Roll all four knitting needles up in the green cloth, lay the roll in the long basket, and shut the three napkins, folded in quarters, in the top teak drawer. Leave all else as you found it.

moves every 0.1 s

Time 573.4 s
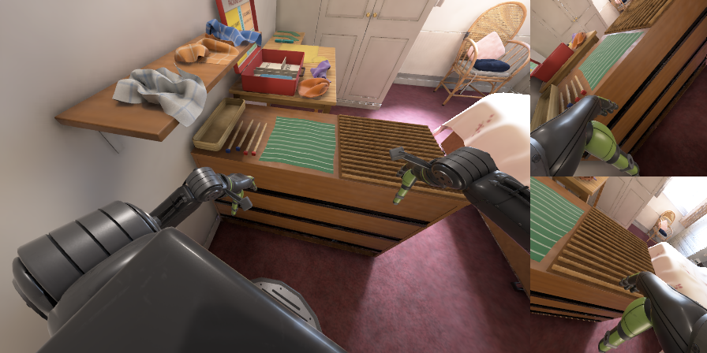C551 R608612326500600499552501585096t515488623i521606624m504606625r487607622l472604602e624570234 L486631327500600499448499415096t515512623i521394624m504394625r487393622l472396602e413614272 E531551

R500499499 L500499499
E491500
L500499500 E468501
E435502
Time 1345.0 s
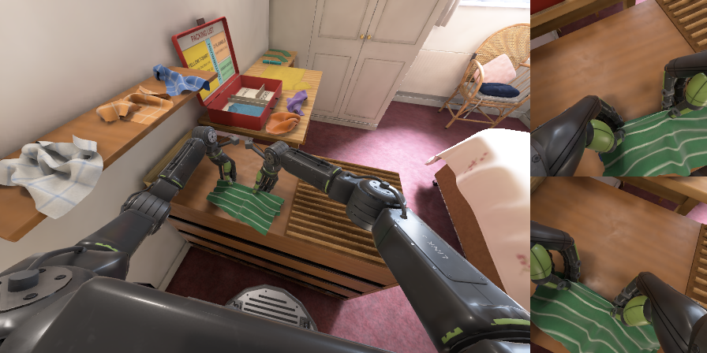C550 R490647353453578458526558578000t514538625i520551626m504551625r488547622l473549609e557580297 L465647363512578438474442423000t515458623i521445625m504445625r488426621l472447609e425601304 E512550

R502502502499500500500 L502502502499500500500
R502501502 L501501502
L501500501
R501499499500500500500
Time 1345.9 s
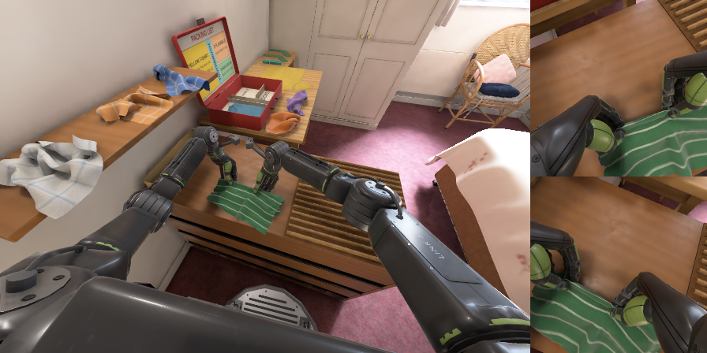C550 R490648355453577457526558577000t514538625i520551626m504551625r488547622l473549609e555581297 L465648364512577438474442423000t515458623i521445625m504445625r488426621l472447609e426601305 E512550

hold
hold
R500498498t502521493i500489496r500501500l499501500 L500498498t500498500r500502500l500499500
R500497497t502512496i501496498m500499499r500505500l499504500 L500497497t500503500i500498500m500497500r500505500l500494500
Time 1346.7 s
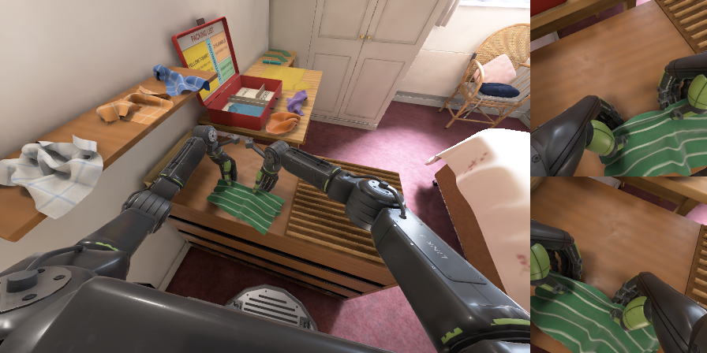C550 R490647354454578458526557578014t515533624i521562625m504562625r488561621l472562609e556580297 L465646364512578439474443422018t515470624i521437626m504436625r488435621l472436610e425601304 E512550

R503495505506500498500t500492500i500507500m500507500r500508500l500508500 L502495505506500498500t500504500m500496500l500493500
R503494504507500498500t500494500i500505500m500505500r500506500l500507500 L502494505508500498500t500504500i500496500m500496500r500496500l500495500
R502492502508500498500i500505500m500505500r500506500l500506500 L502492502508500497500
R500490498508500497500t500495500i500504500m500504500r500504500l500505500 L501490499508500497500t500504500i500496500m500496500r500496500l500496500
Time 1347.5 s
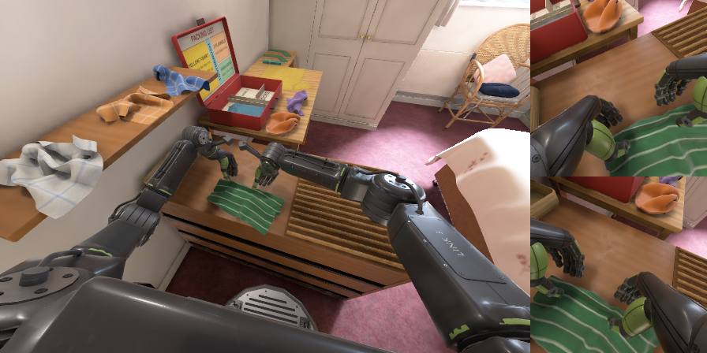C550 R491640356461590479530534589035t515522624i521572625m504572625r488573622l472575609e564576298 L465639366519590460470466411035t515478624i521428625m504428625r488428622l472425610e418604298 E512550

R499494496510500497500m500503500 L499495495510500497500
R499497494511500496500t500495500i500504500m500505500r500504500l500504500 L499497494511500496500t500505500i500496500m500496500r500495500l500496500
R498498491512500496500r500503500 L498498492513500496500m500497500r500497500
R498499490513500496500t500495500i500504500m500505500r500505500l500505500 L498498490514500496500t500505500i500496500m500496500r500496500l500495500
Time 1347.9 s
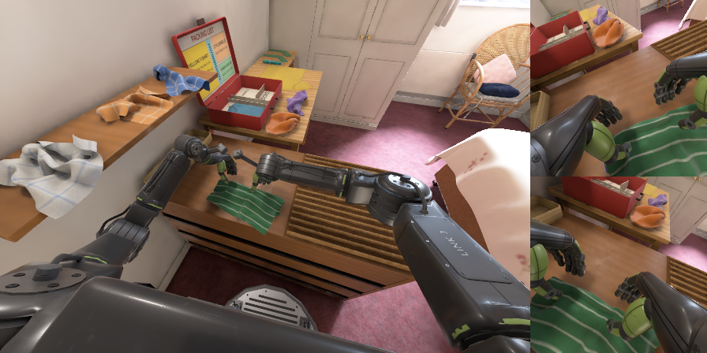C550 R490639354466594496531516594045t515517624i521577625m504577625r488577622l473579610e566576298 L465639364524594477469485406045t515483624i521423625m504423625r488423622l472421610e413608289 E512550

R498499488513500496500 L498499489514500496500m500497500
R497499488513500496500t500495500i500505500m500504500r500504500l500504500e499502500 L498499489513500495500t500505500i500495500m500496500r500495500l501496500
R497500489513500495500r500503500 L497499489512500496500i500497500m500497500
R497499490511499496500t500495500i500505500m500504500r500504500l500504500 L497498489511500496500t500505500i500496500m500495500r500496500l500496500
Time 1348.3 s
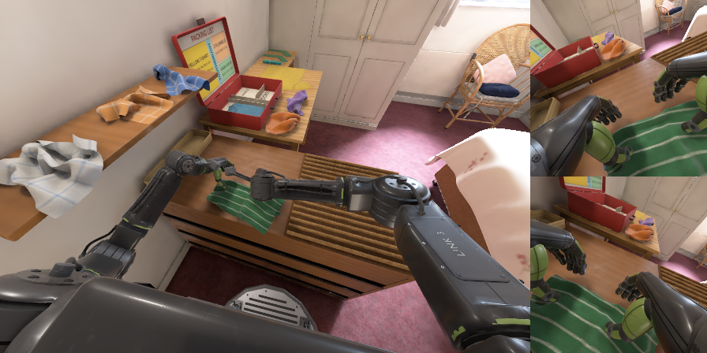C550 R489639351473595514532495595055t514512624i521582625m504582625r488582622l472584610e567577298 L463638361530595495468505405055t515488624i521418625m504419625r487417622l473416610e407612277 E512550

R497499491509499497500 L498499491509500497500i500497500r500497500
R499499493507500498500r500502500 L499500493507500498500m500498500
R500500496 L500499496
R500500498501500500500
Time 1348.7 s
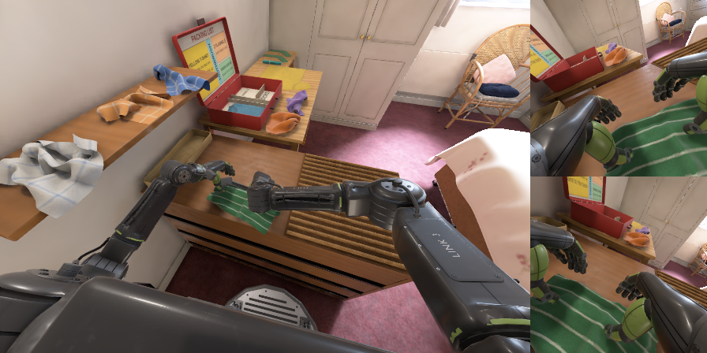C550 R488639349475594522531486594060t514509624i521584625m504584625r488585622l472587610e566578297 L463638359533594503469514406060t515491624i521416625m504416625r487415622l472413610e405614270 E512550

hold
hold
R500501497501500500500t501500500 L500502497501500499500t500499500
R499505494502500499500t501501500i500499500 L499505495502500499500r500501500
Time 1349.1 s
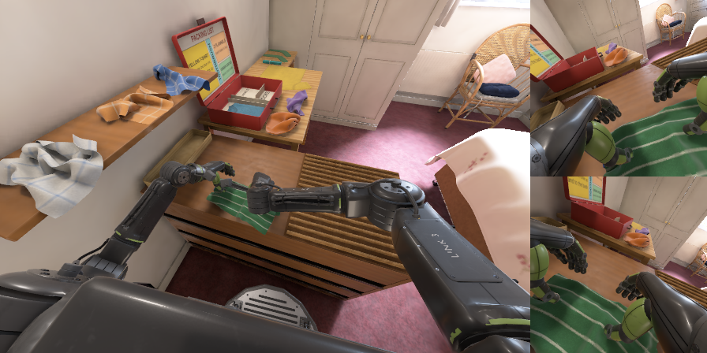C550 R488640349475594523531485594060t515509624i521584625m504584625r488585622l473587610e566579297 L463639358534594504469515406060t515491624i521416625m504416625r487415622l472413610e404614269 E512550

R499509492502500499500 L499508493503500499500
R498510492503500499500 L499509493503500499500
R498510492503500499500e494505498 L498511492503500499500
R498510493503500499500m500499500r500499500l500499500 L498510493503500500500i500501500m500501500
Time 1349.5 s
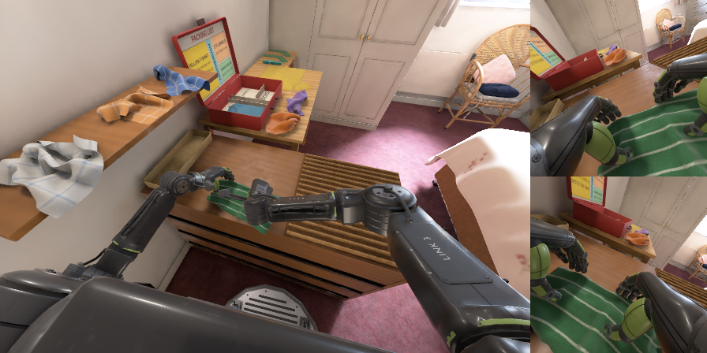C550 R487644346476594526531482593059t515510624i521584625m504584625r488585622l473587610e564582296 L462644356535593507469519407059t515490624i521416625m504416625r487416622l472413610e404616264 E512550

R499509495 L499509495502500500500
R500508496501500500500 L500509496
R501507497 L501507498
R501506499e499509496 L501506499
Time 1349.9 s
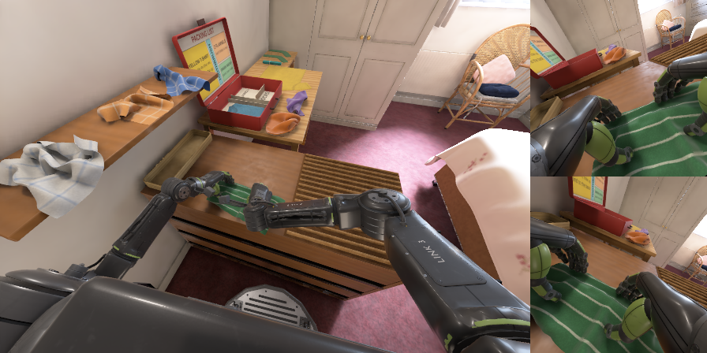C550 R487649345477593528530479593059t515510624i521584625m504583625r488584622l473586610e563585295 L462648355535593509469520407058t515490624i521417625m504417625r487416622l472413610e404616261 E512550

R501504500e500511495 L500504500
R501504499e500510495 L500504499
R501503500 L501503499t500499500
R501502500 L501502500
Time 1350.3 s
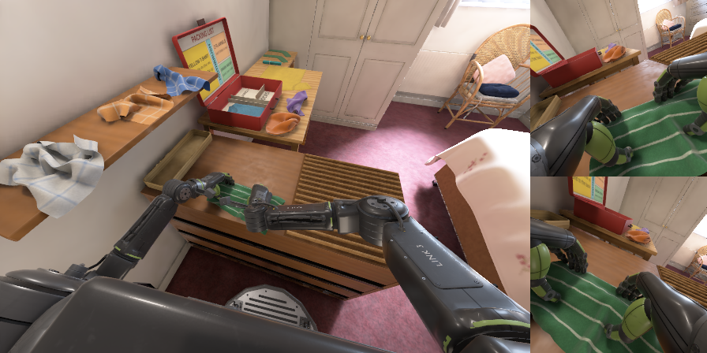C550 R487651345477593528531479593059t515510624i521584625m504583625r488584622l473586610e563589293 L462650355535593509469520407058t515490624i521417625m504417625r487416622l472413610e404617261 E512550

L501501500501500500500
hold
hold
Rt499500500
Rt499502500i500498500m500499500r500499500 Lt500498500i500501500m500501500r500501500
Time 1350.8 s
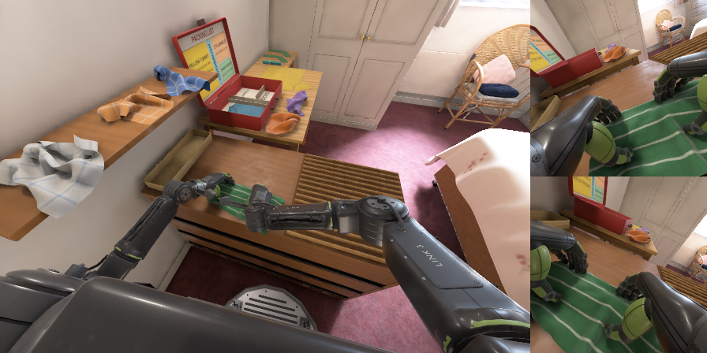C550 R487651345477593528531480593058t515510624i521583625m504583625r488584622l473586610e563589293 L462651355535593509469521407058t515490624i521417625m504417625r487416622l472413610e405617261 E512550

Rt500504500r500494500l500494500 Lt500496500i500502500r500506500l500507500
Rt500509500i500496500m500498500 L500499500499500500500t500491500i500504500m500502500
R501501500500500500500t500510499i500495500m500497499r500495500l500495499 Lt500490500i500505500m500503500r500505500l500505499
R501500500499500501500t500508499i500495500m500496499r500496500l500497500 L501499500499500501500i500504500r500504500l500503499
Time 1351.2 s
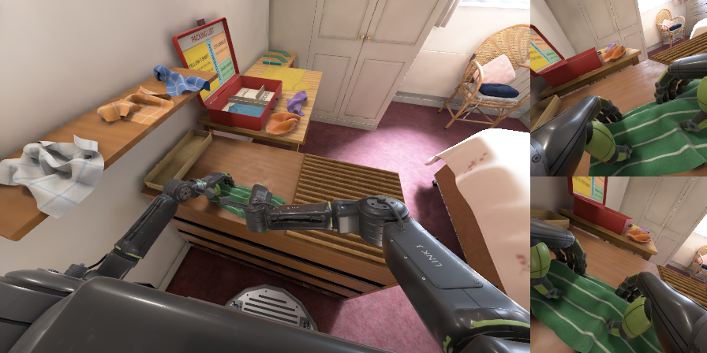C550 R487651345477593528531480593045t515519624i521578625m504580625r488579622l473579609e563589293 L462650355535593508469520407049t516485624i521421625m504419625r487421622l472419609e405617261 E512550

R500499500t500506500i500495500m500496500r500495500l500496500 L501500500499500501500t500492499i500504499m500504499r500504500l500504500
R501500500498500500500t500505500i500496500m500496500r500494500l500496500 L501501500498500500500t500492499i500504500r500504500l500504500
R501500500498500500500t500504500i500496500m500496500r500494500l500496500 L501501501498500500500m500503500r500504500l500504500
R501499501498500501500t500504500i500496500m500496500r500494500l500496500 L501499501499500501500t500494499i500503500m500503500r500504500l500504500
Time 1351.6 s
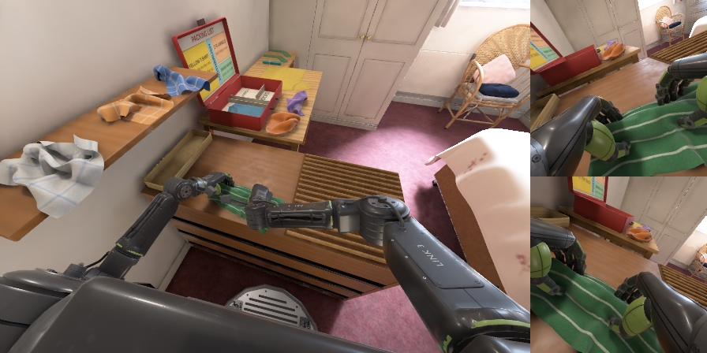C550 R487651345476594525530482594034t516525624i521573625m504575625r488573622l473574609e563588293 L462651356535594506469517407038t516478624i521426625m504423625r488426622l472424609e405617263 E512550

Rt500504500i500496500m500496500r500495500l500496500 L501499500499500501500i500503499m500504500r500504500l500504500
R501499500499500501500t500501500r500495500l500496500 L501499500498500501500t499495500i500503500r500504500
R500500500498500501500t500503500i500497500m500496500r500494500l500496500 L501500500t499496500i500503500m500502500l500502500
Rt500504499i500497500 L501502500498500500500t499496500m500502500r500504500l500502500
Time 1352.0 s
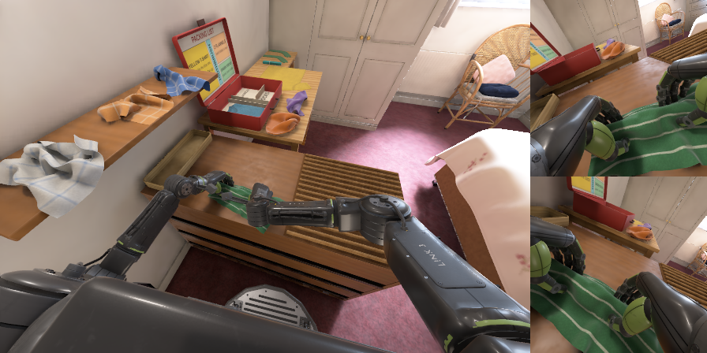C550 R487651346475594523531485594029t516526624i521569625m504571625r488570622l473569609e564588294 L462650356534594504469515406031t516474623i521430625m504427625r488429622l473428609e405616264 E512550

R500501500498500501500t500505499i500497500m500497500r500498499l500498500 L501502500t499496500i500503500m500503500r500504500l500503500
Rt500506499i500497500m500497500r500497499l499498500 L501502500498500501500t499496499
R501501500498500501500t500505499i500497499m500497499 L501503500t499496499i500503500m500503500r500502499l500503500
R501500500498500501500t500505499m500496499r500499500l500498500 L501504500498500501500t499496499r500502499
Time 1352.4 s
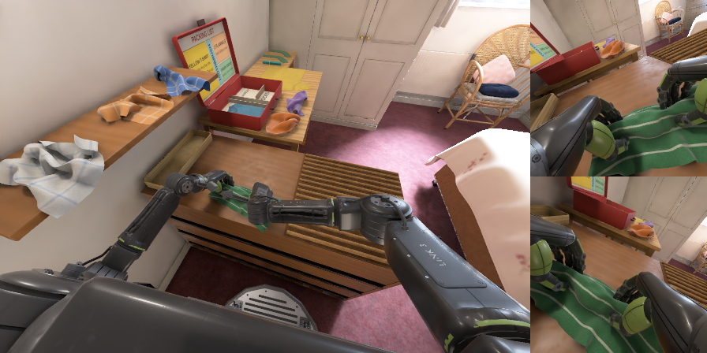C550 R487651346474594521531488594022t516531623i521566625m504569625r488568621l472567609e564588294 L462650357533594502468513406025t517472623i521433625m504430625r488430622l473431609e405616266 E512550

R501500500498500501500i500498499r500499500l500498500 L501504500497500501500t499497500l500502500
R501501501498500501500 Lm500501500r500501500l500502500
R500501501498500501500 L501503500498500501500i500501500m500501500
R500501500498500500500 L501503500498500501500t499496500m500502500
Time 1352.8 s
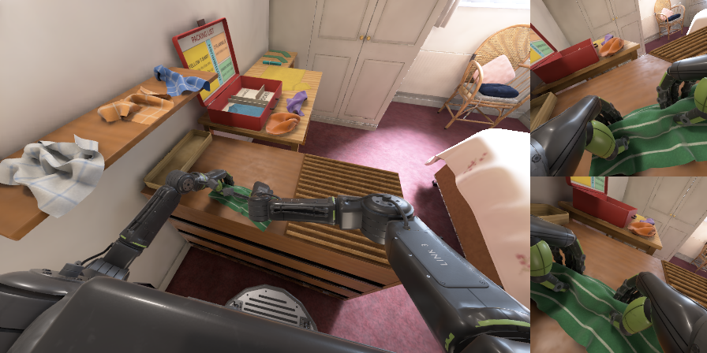C550 R487651347473595519531490595019t516532623i521565624m504568624r488568621l472565609e564588294 L462650357532595500468510406024t517471623i521434625m504431625r488430622l473433609e406616268 E512550

R501501500498500500500r500499500 L501504500498499501500i500501500l500501500
R501501500i500498500 Li500501500l500502500
R501501501499501501500 L501504499498500500500t498495499i500501500m500502500
Li500501500
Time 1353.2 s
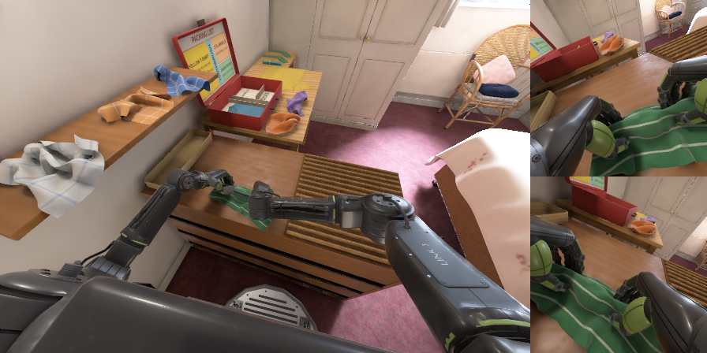C550 R487651347473595517532492595019t516532623i521564624m504567624r488567622l472565609e564587294 L462649358532595497469508405022t517471624i521435625m504432625r488430621l473435609e406616269 E512550

R500501500499500500500t499503500m500498500r500499500l500499500 Li500501500l500501500
L501504499t499495499i500501500m500502500
Ll500501500
Rt500503499i500498500m500497500l500499500 Lt499495499i500501500m500503500
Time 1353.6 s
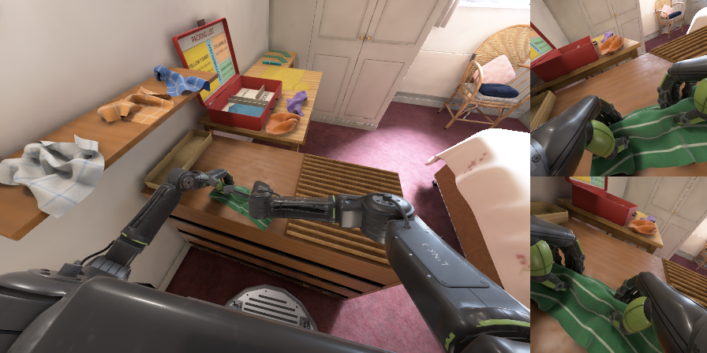C550 R487650347473595516531493595018t516533623i521564624m504567625r488567622l472564609e564587294 L462649358532595497469508405020t517470624i521436625m504433625r488430621l473435609e406616269 E512550

R501502500r500499500 Lt499494499i500502500l500502500
Lm500503499
Rt499503500l500499500 Lt499495499m500503499r500501500
Rr500499500 Lt499496499i500502499m500503499l500502500
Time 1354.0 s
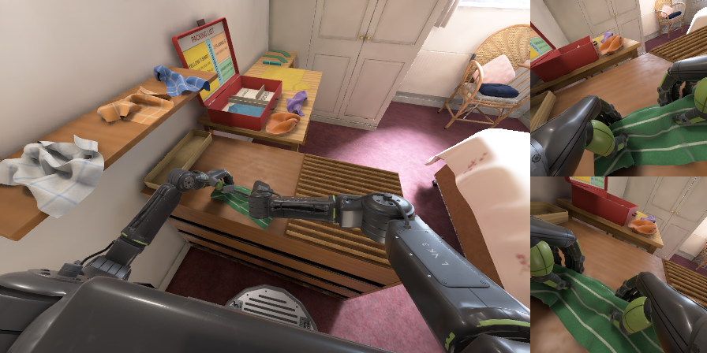C550 R487650347473595516531493595016t517534623i521564625m504567625r488566622l472563609e564587294 L462650358532595497469508405015t517466623i521438625m504434625r488431621l472436609e406616269 E512550

Ri500498500 L500503498499500501500
R501502499499500500500i500497499m501497499l500499500 L500503498498500501500i500501500
R501501500497500501500t499503499r500499500 L500502498497500501500
R501500501496500501500m500496499l500499500 L501501499496500501500
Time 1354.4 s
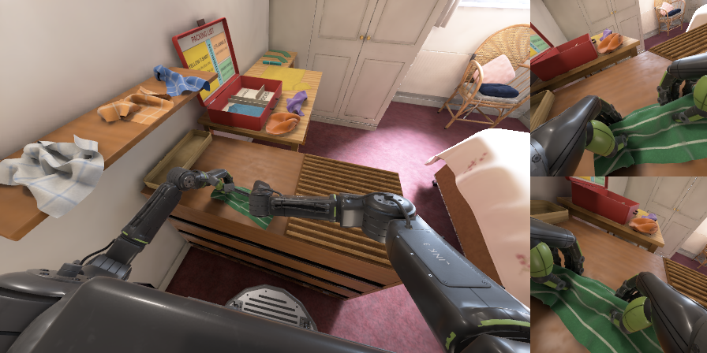C550 R487650347472595513531496595015t517535623i521563624m504566625r488566622l472562609e565587294 L462650357531595495468505405014t517466623i521439625m504435625r488431621l472436609e406615270 E512550

R501499501496500501500 L501499500495500502500t499496499r500501500
R501499501495500502500r500498499 L501498500494499502500m500502500l501502500
R501498500495500502500 L501497500494499502500m500502500
R501497500495500502500 L501497500494500502500l501503500
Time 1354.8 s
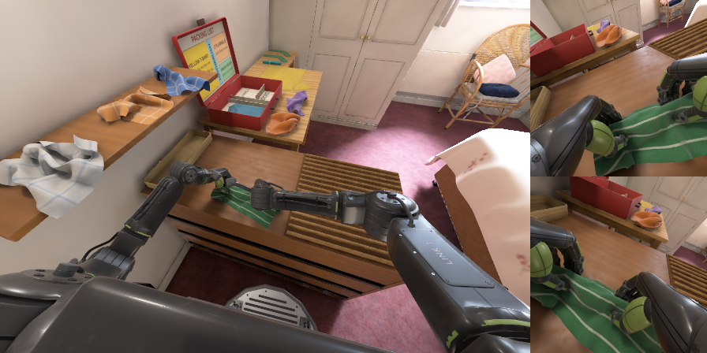C550 R488650347470595507531503595014t516535623i521562624m504565625r488565621l472562609e565586294 L462649357529595488469497405013t516466623i521439625m504436625r488432621l472436610e407614273 E512550

R501497501494500502500t499501500m500498500 L501497500495500502500i500501500m500502500r500501500
R501497501494500502500t499499500i500500501m500499500r500501500 L501496501495500502500
R501497501495501502500t499498501 L501496501494500502500
R502497501494501502500l500499500 L502497501494500502500t500495499i500502499
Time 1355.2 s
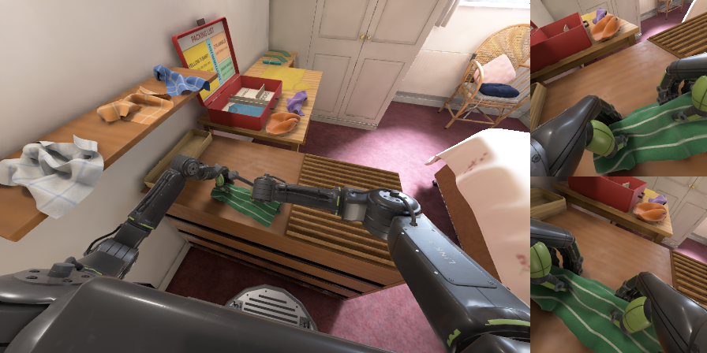C550 R488649347467594498531513594015t515534623i521563625m504564625r488565621l472562609e566585295 L462649357525594478468487406012t516466623i521439625m504438625r488433621l472438610e408613278 E512550

R501497501494500502500t500500501 L502498501494500502500
R501497501494500502500t500501500i500499500m500499500l500498500e499494503 L501497501494500502500m500501500r500501500
R501497501494500502500t500502500i500498500 L501497501493500502500i500501500l500502499
R501497502494500502500m500498500 L502497501494500502500i500502500
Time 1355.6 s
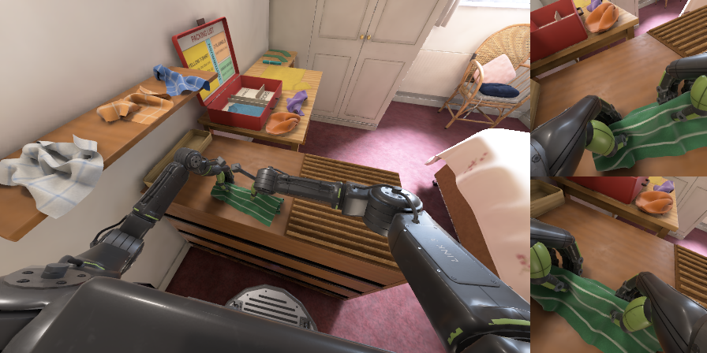C550 R488648348464593490531522593013t515534624i521562625m504563625r488565621l472560609e566583296 L463648358523593470469478408011t516465623i521439624m504439625r488434621l472438610e410611283 E512550

R501497501494500502500l500499500 L502497501494499502500t500495499
R502497501494500502500t500501499i500499499l500499500 L501498501494500502500t499499500i500501500
R501497500495500502500i500498499m500499500l500498500 L501498501495500502500t499502501i500499500
R501498500496500502500t500501500 L501497501496500502500
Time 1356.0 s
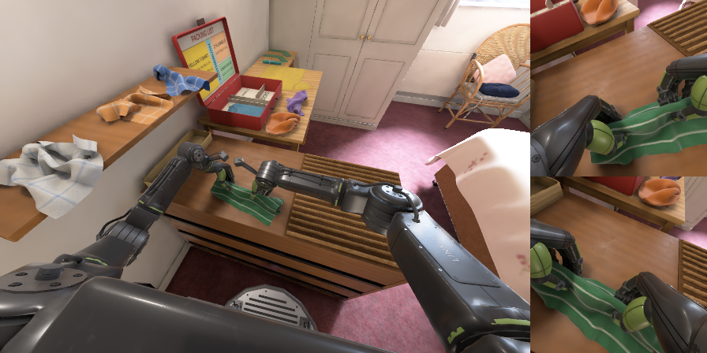C550 R488648348462591482530531590010t515536623i521560624m504561625r488565621l472559609e565582296 L463647358520590462470469410008t516463623i521441624m504439625r488434621l472440609e412609288 E512550

R501498500497500501500 L501498500497500502500t500501500
hold
Li500501500
L500498499500500500500
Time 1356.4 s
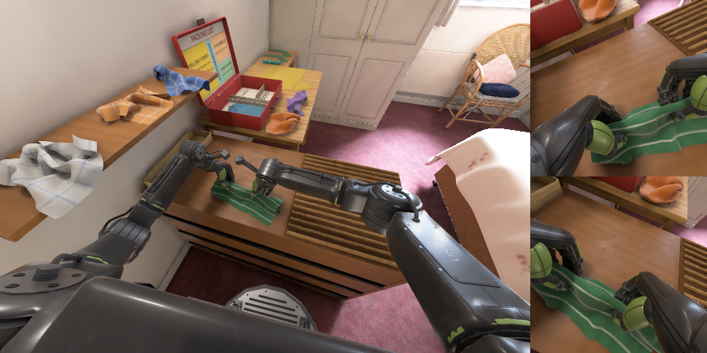C550 R488647348461590479530534589009t515536624i521559624m504561625r488565621l473558609e565582296 L463647358519590460470466411009t515464623i521440624m504439625r488434621l472440609e413609289 E512550

hold
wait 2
R500498499499500501500 L501498499
R500497499 L501497499
R501496499 L500495499499500500500
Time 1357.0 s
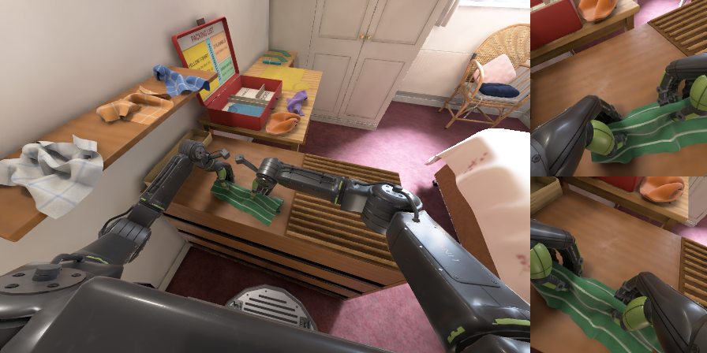C550 R488647348460589478530535589009t515536624i521559624m504561625r488565621l473558609e565582296 L463647358519589459470466411009t515464623i521441624m504439625r488434621l472440609e413609290 E512550

R501495499 L500494499
R501494499499500500500 L501494499
R501494499 L501494499
R500494500 L500494499499500501500
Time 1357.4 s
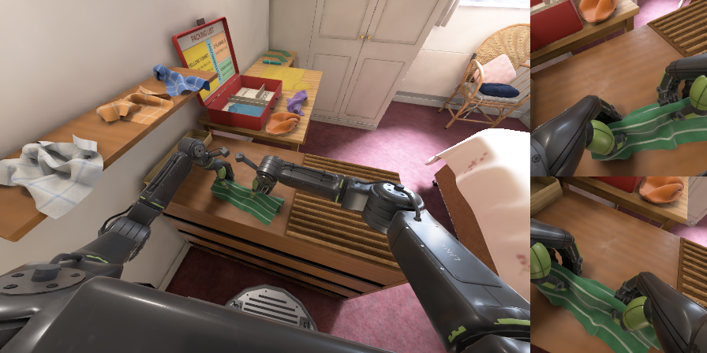C550 R488645348460589478530536589009t515536624i521559624m504561625r488565621l473558609e565581296 L463645358519589459470465411009t515464623i521441624m504439625r488434621l472440609e413608290 E512550

R500494500 L500494499
R501494499499500501500 L501495498
R501495499 L501495498499500500500
R501495499 L500495499
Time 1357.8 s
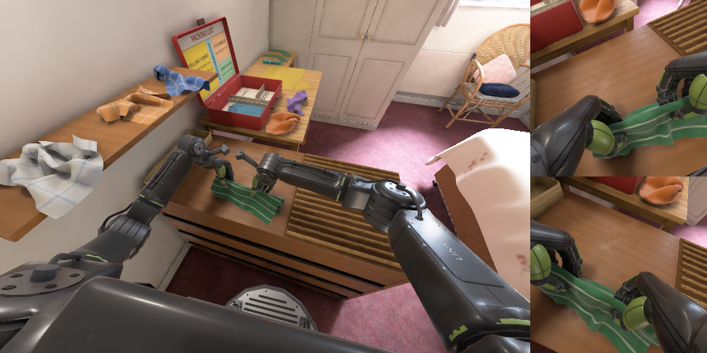C550 R488643348459588477529537588009t515536624i521559624m504561625r488565621l473558609e566581296 L463643358518588457471463412009t515464623i521441624m504439625r488434621l472440609e413607291 E512550

R501496499499500500500 L500495499
R501496499 L500496499
L501497499
L501497499
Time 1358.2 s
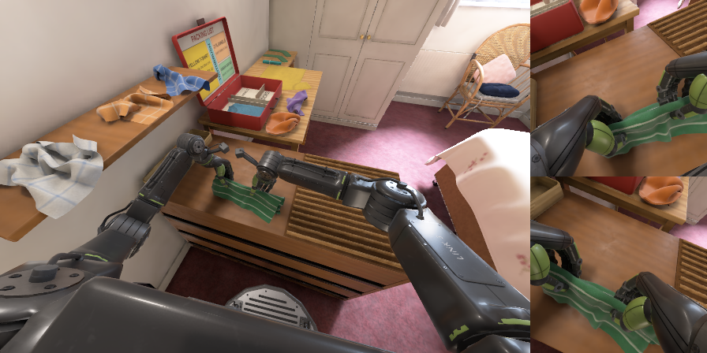C550 R488642348460588476529538588009t515536624i521559624m504561625r488565621l473558609e565580297 L463642358518588457471463412009t515464623i521441624m504439625r488434621l472440609e413607292 E512550

hold
hold
hold
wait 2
R499498501501498500500t500501499m500499500 L499499499501498500500t500499500
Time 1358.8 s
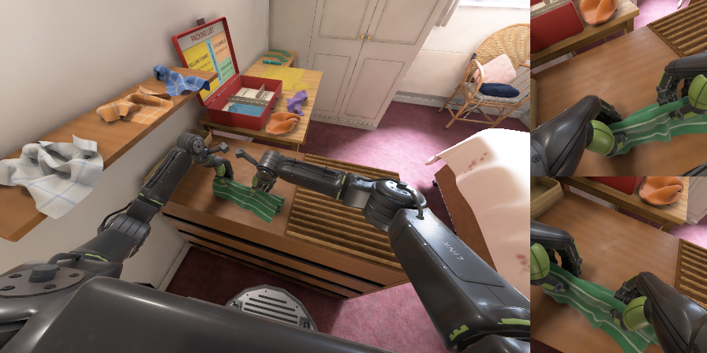C550 R488642348460588476529538588009t515536624i521559624m504561625r488565621l472558609e565580297 L463642358518588457471463412009t515464623i521441624m504439625r488434621l472440609e413607292 E512550

R497498502502497500500 L497499499502497500500
R496498503503496500500t500501500 L496499498502496500500
R496499504503495500500 L496498498503495500500
R496499505504494500500 L496498499503494500500
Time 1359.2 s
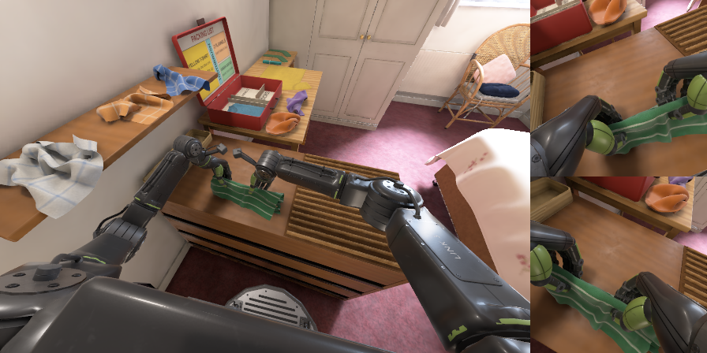C550 R486642351461589477523534591008t515537623i521559624m504560625r488565621l473558609e564580297 L461641358521590462477467409008t515463623i521441624m504439625r488434621l472440609e411608289 E512550

R496499505504494500500t500501500 L495499499504494500500
R495498506504494500500 L494499499504494500500
R494498506504493500500i500499500 L493499498504493500500
R494498506505493500500 L494498498504493500500
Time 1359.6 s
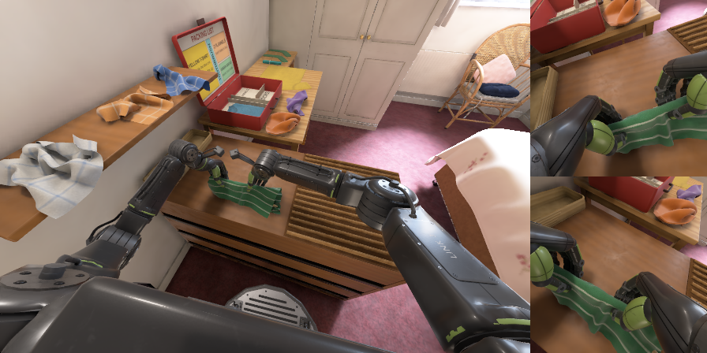C550 R484642354464591478513528595007t515537623i521559624m504560625r488565621l473558609e562580297 L458642358525592469487472405008t515463623i521441624m504439625r488434621l472440609e409609285 E512550

R494499506505493500500 L494499498504493500500
R494499507505492500500l500499500 L493499499505492501500
R494499507505492500500m500499500e493496502 L493498499505492500500
R493498506505492500500t500501500 L494499498504492500500
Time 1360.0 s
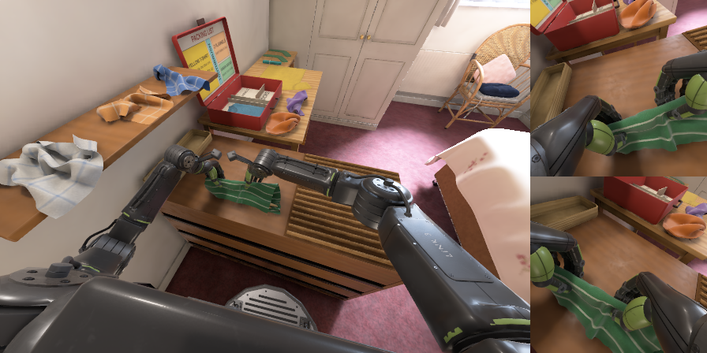C550 R481642357467592481502521598007t515537623i521559624m504560625r488565621l473557609e559579298 L455642358528594479498479402008t515463623i521441624m504439625r488434621l472440609e406611280 E512550

R493497507505492500500 L493499498504492500500
R494498507505493500500 L494498498505492500500
R494499507505493500500i500499500 L494499498505492500500
R494499506505493500500 L494499498504493500500
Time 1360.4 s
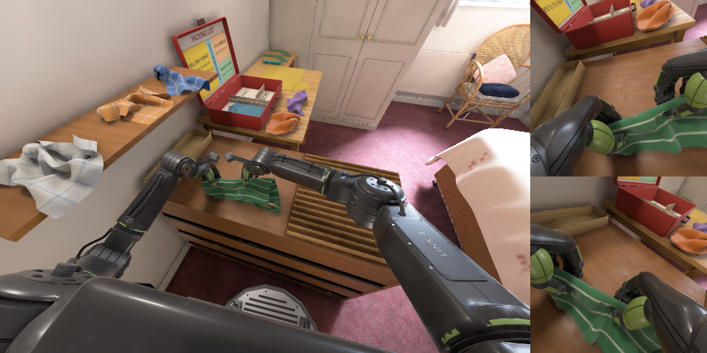C550 R478642361469594483490514598006t515538623i521558625m504559625r488565621l473557609e556578298 L452642358530595489510485402008t515463623i521441624m504439625r488434621l472440609e405612275 E512550

R494499506504493500500 L494499499504493500500
R495498506504493500500t500501499l500499500 L494499499504493500500
R495498505504494501500i500499500 L495498498504494500500
R496498505504494500500 L495498498504494500500
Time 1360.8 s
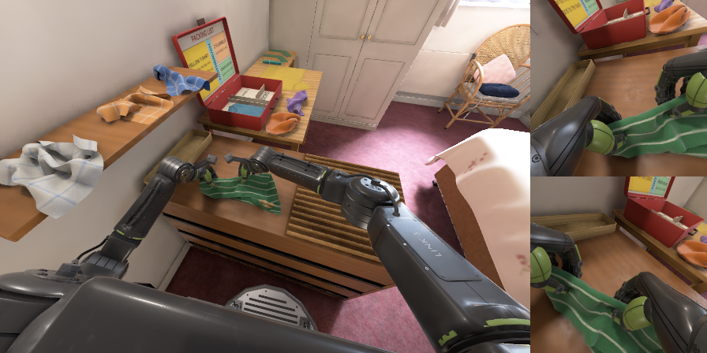C550 R475642364470594485480509598006t516538623i521558625m504559625r488565621l472557609e553579298 L450642358531595497519491402008t515463623i521441624m504439625r488434621l472440609e405614271 E512550

R496499504504494500500t500501500 L496499498504494500500
R496498504503495500500 L496499499503495500500
R497499503503496500500 L497499499502496501500
R497498503503497500500 L498499499502496501500
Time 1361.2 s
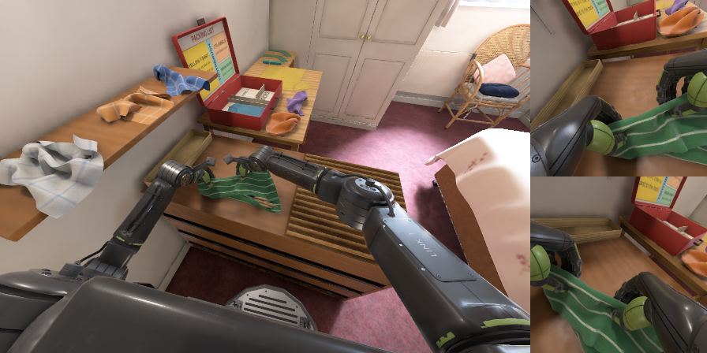C550 R474642366471595488473504596006t516538623i521558625m504559625r488565621l473556609e551579298 L448642359530595504527495404008t515463623i521441624m504439625r488434621l472440609e405615268 E512550

R498499502502498500500 L499499499502497500500
hold
hold
hold
hold
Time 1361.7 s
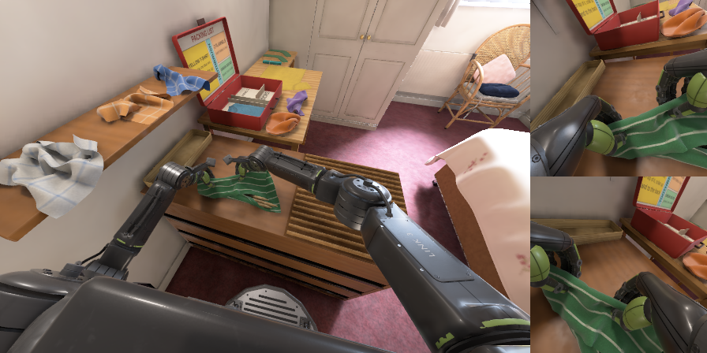C550 R473642366472595488472503596006t515538623i521558625m504559625r488565621l473556609e549579298 L447642359530595506528497404008t515463623i521441624m504439625r488434621l472440609e405616267 E512550

R501498499500499500500
R502498499500500500500 L501499500
R503499500500502500500 L502499502500502500500
R504499500500504500500 L504499504500504500500
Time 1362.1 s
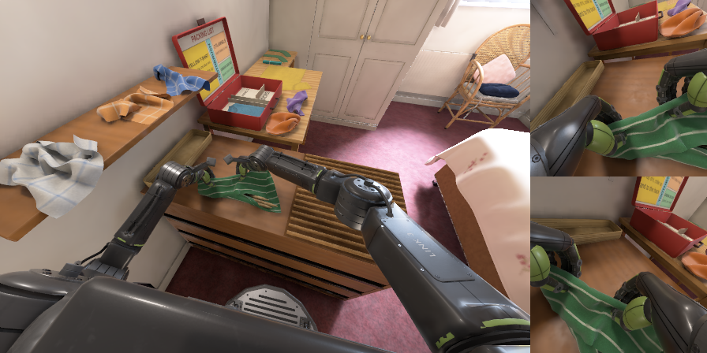C550 R473642367472595488473504596006t516538623i521558625m504559625r488565621l473556609e550579298 L448642359531595505527496404008t515463623i521441624m504439625r488434621l472440609e406616267 E512550

R505499500500504500500 L504498505500505500500
R506499501500505500500 L505498506501505500500
R506499501500506500500 L506499507501505500500
R507499501500506500500 L506499507500506500500
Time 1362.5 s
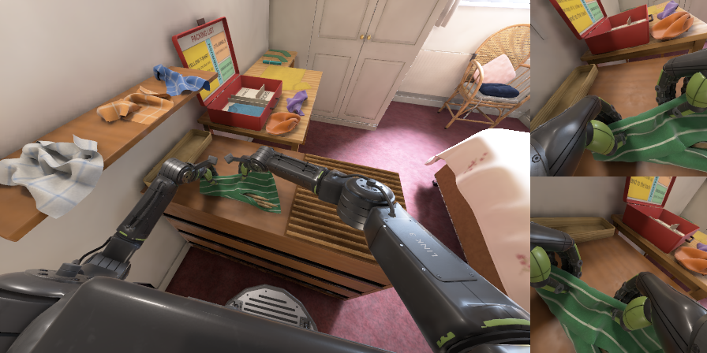C550 R476642367471595491481504598006t516538623i521558625m504559625r488565621l473556609e551579298 L450642363531595503519497402008t515463623i521441624m504439625r488434621l472440609e406615270 E512550

R507500501500506501500 L506499508500506500500
R507500501500506501500 L507499508500506500500
R508500501500507500500 L507499508500507500500
R508499501500507500500 L507499508500507500500
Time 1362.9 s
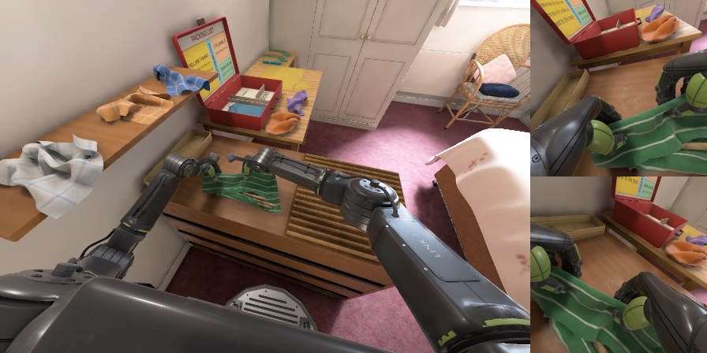C550 R479643369469595494491504600006t516538623i521558625m504559625r488565621l473556609e553580298 L452642366531595499509496400008t515463623i521441624m504439625r488434621l472440609e406613275 E512550

R507499501500507500500 L507499508501507500500
R507499501500506500500e501497501 L507499508501506500500
R507500501500506500500 L506499508500506500500
R507499501500506500500 L506499508500506500500
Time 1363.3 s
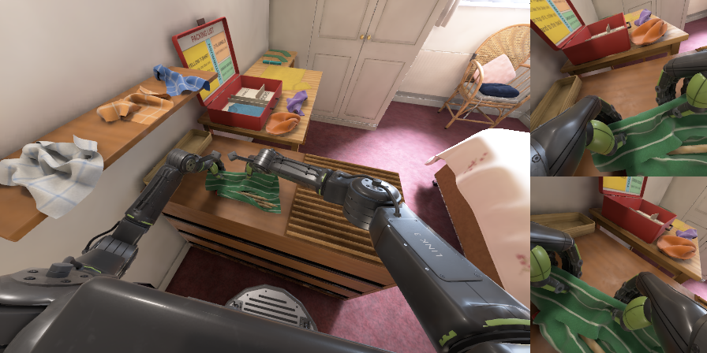C550 R482643370469595497501504600006t516538623i521558625m504559625r488565621l473556609e554579298 L455643370531595496499496400008t515463623i521441624m504439625r488434621l472440609e408612279 E512550

R507499500500506500500 L506499507501506500500
R506499500501505500500 L506499506501505500500
R505499500500504500500 L505499505500504500500
R504499500500504500500 L504499504500504500500
